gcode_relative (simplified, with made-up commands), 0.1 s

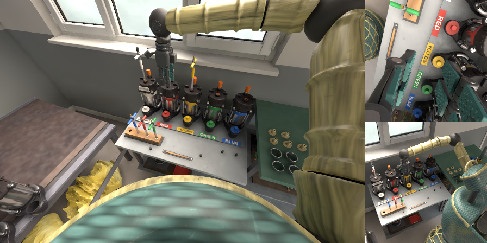R 700 95 453, 0 0 -100, 98 -22 0, 40. Base. Camera 127 2 821, 64 2 -77, 3 -100 0

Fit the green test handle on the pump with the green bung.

G91 G1 X-8.7 Y10.8 Z-11.1 A-0.1 B-0.1 C10.6 S40.1
